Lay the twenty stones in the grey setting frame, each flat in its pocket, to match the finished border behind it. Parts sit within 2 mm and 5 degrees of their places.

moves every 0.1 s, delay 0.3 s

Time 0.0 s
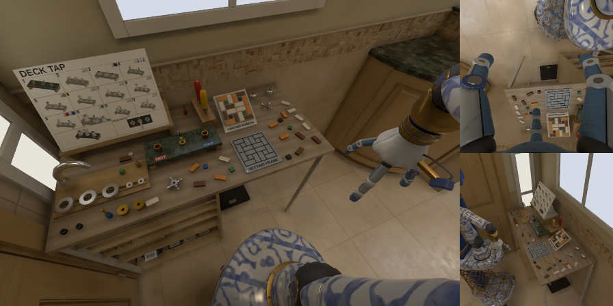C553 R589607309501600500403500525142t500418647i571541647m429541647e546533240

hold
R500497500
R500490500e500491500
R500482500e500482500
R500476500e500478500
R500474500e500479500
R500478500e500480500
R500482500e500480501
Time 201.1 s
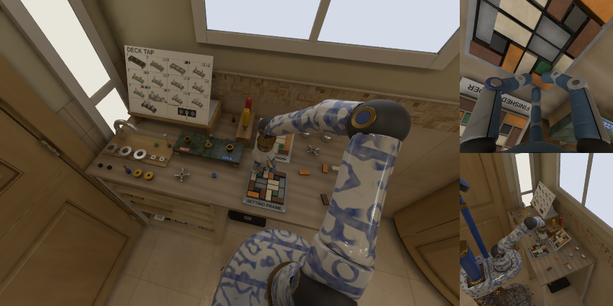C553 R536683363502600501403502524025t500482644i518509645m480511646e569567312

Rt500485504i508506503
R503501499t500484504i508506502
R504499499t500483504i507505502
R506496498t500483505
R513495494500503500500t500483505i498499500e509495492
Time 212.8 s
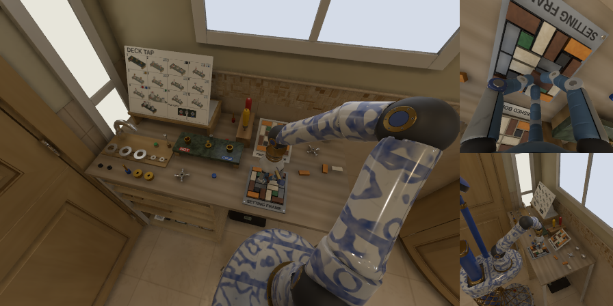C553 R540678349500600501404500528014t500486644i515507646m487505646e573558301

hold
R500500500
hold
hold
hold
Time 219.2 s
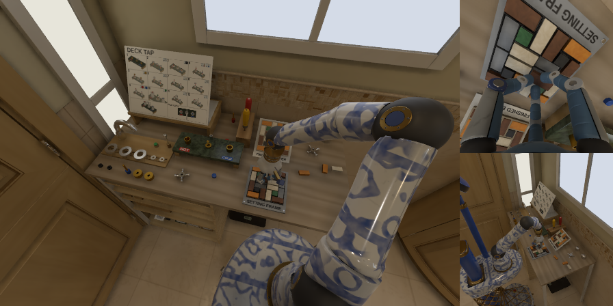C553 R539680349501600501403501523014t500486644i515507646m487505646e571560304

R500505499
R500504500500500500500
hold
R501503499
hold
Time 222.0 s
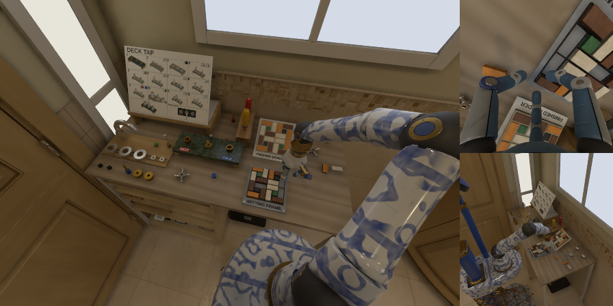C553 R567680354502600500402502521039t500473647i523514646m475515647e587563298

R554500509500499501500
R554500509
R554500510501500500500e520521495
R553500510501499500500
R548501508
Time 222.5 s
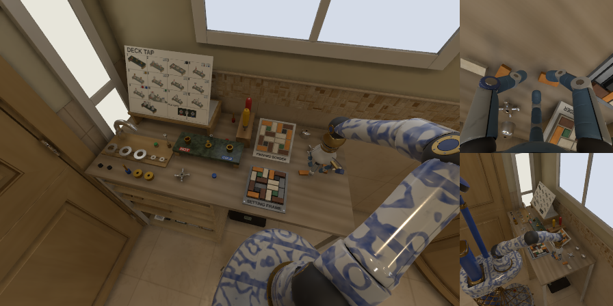C553 R596680359501600499402501519038t500473647i523514646m477514647e599571293

R538501506
R527501505
R517502504500499500500
R509501502
hold
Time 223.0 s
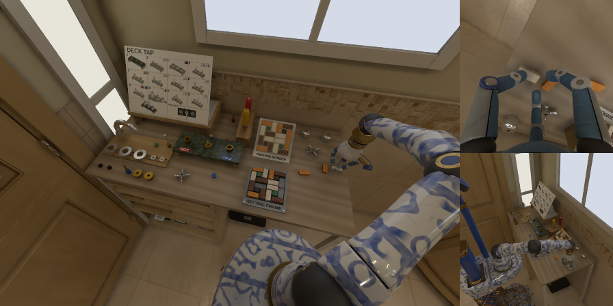C553 R622680363500600500402500519038t500473647i523514646m477514647e607582292

hold
R499500500
hold
hold
hold
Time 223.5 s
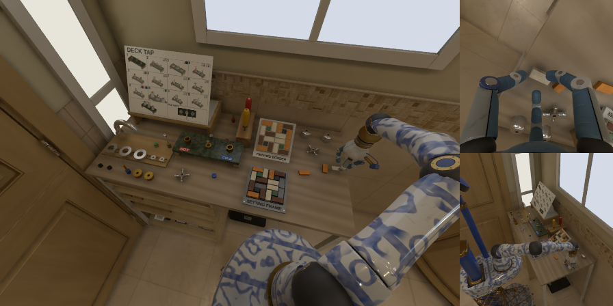C553 R627680364499600499402500518038t500473647i523514646m477514647e609585293

R499500500
hold
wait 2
R500506501501499499500t500506500i496497500m505497500
R500511502501498499500
R500512501t500506500
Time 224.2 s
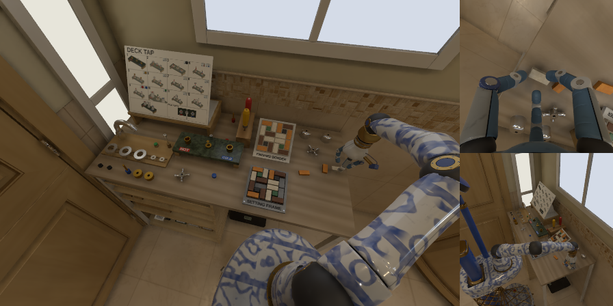C553 R627680364500600500402500518038t500473647i523514646m477514647e608585293

R500509500t500506500i496497500m505497500
R500505500t500506500i496498500m505497500
Rt500506500i496498500m505497500
Rt500501500i496498500m505497500
Ri501500500m505497500
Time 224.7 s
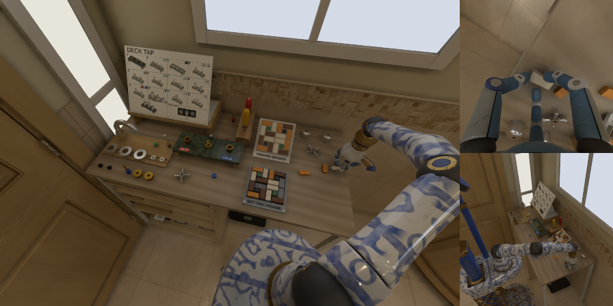C553 R627685365500600500401500516026t500481647i519511646m482511647e609587294

Rt500503499i498499499m502499499
Rt500507497i494497497m505497496
Rm504498497
Rm505497497
Ri494497497
Rt500501500i495498498m505498498
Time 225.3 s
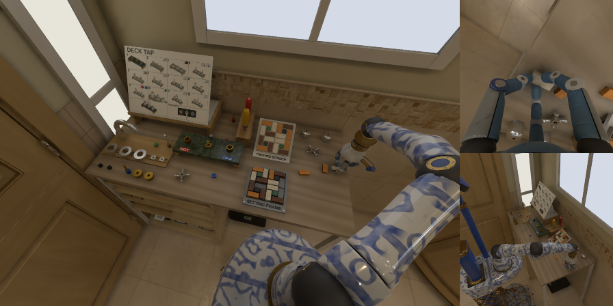C553 R627685365501600500401500516015t500486647i516509646m487507647e609587294

R500496500
R498491499
R492484498i495498498
R482479495
R466481492500501500500e492475491
R452488488
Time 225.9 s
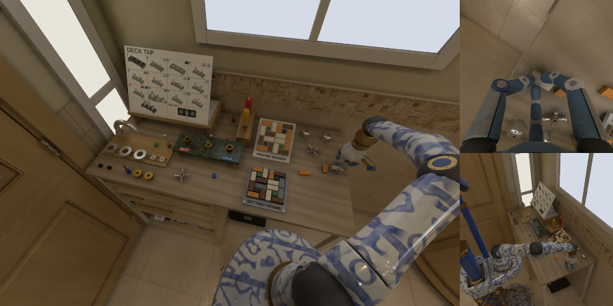C553 R627683365501600500401501516013t500489645i515508646m487506646e608586294

R444495486500501500500t500502499i494498497m506498497
R441498485t500503499i493497497
R440499485499502501500m507497497
R439500485
R439500485e478483505
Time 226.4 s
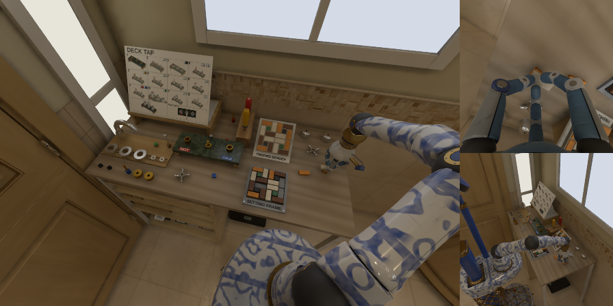C553 R607676360501600501402501517013t500489645i515508646m487506646e603572290

R440500485500501500500e478485506
R440500486500502500500m507498497
R440500486
R441500486500501501500
R443500486500501501500t500501500i494499498m506499498
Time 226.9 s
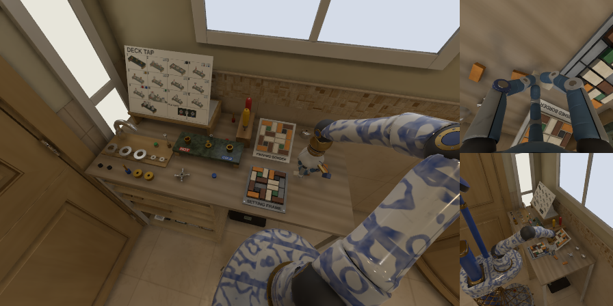C553 R575676352501600501402501520011t500490645i515507646m487505646e590561292

R451502488500501501500t500501499i493498497m506499497
R461504490500501501500m507498497
R474505493499501501500i494499497m506499497
R484506496499501500500t500499500i495499498m505500498
R493504498
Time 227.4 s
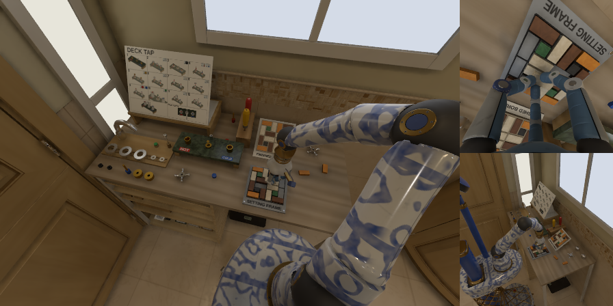C553 R543677345501600502403501522011t500490645i515507646m487505646e573555299

hold
R500500500500500501500i496500498m504500498
hold
hold
R502502500500501502500i496499499
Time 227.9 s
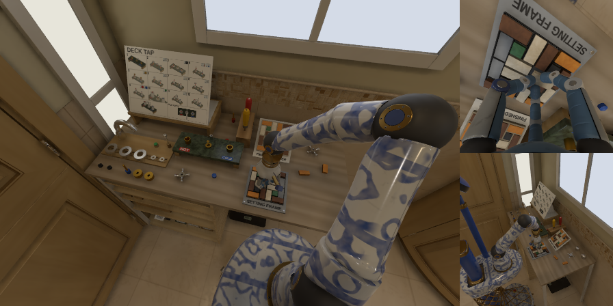C553 R537679343501600501403501524012t500490645i515507646m487505646e570556301

R503505499500503503500
R503507499
R501507500500501501500m504500499
R500506500
R501505500
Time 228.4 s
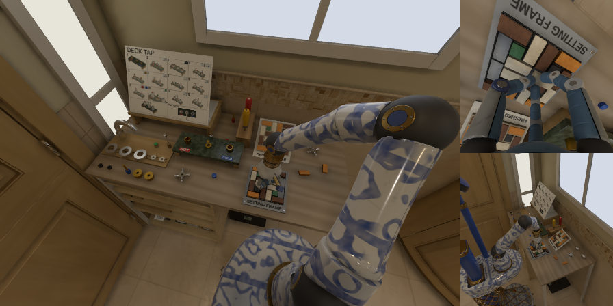C553 R538680343498600501403498525012t500489645i516507646m487505646e572557301

R500503500
R500503500
Rt500501500i495499498m505500498
Ri494499498m506499498
Rt500502499i493498497
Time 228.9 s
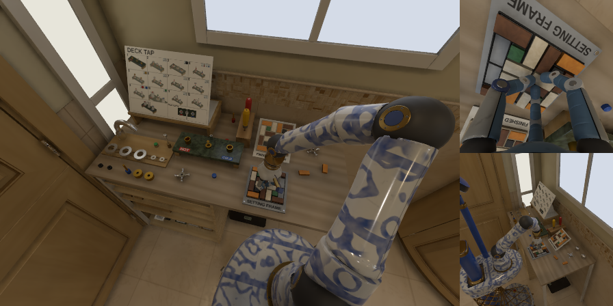C553 R538683344497600501404497526012t500489645i515507646m487505646e572558302

Rm507499497
hold
R501502500
R501501500m507499498
R502501499
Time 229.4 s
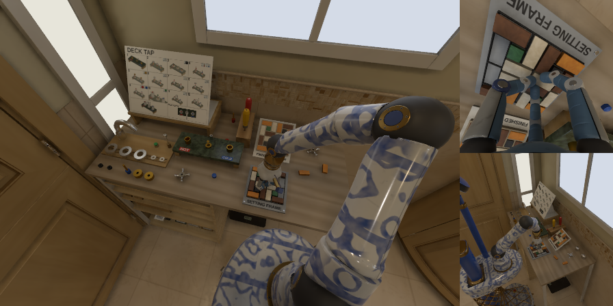C553 R538683344497600501404497526010t500491644i516506646m487505645e572558302

R502501498
hold
R501502499
R501503500
R501505500
hold
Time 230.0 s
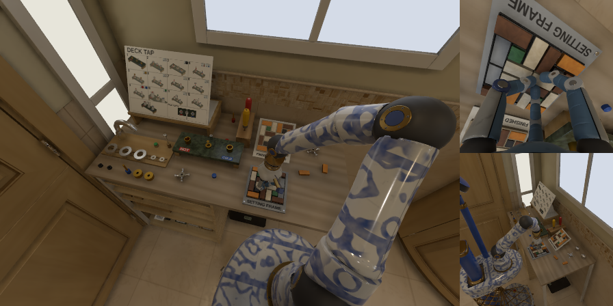C553 R538683343497600501404497526010t500491644i516506646m487505646e572558302

hold
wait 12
Rt500497501i495501499m503501499
Rt500490502i501504500m497505500
Rt500484502i506507501m491508501
Rt500485502i507507502m490508502
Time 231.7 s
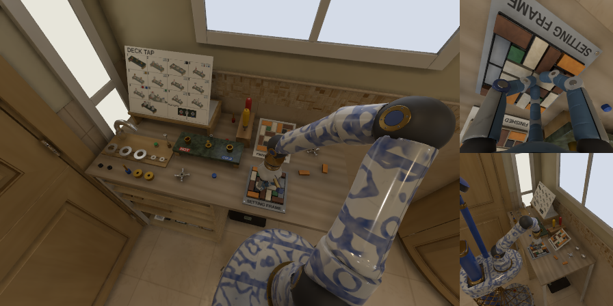C553 R538683343497600501404497526010t500491644i516505645m487505645e572558302

Rt500483503i509508502m489509502
Rt500484504i509508503m489508503
Rt500485504i509507503m490507503
Rt500486504i508506503m491506503
R501503500t500487504i507506503
